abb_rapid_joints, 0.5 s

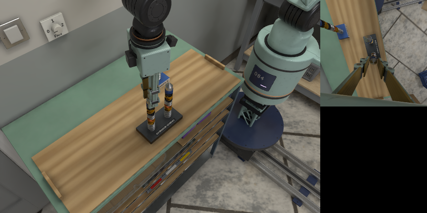R joints 9 31 93 0 55 -167, 810 -122 225, 0 0 -100, 37 93 0, 35. Torso joints 86. Camera 1145 269 858, -42 -43 -80, -72 69 0
MoveAbsJ [8.8,31.5,93.3,-0.2,55.3,-167.0], vmax, fine, tool0;
g_MoveTo 34.8;
Set_torso [85.6];

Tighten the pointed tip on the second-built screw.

MoveAbsJ [8.8,31.5,93.3,-0.2,55.3,-165.0], vmax, fine, tool0;
g_MoveTo 0.0;
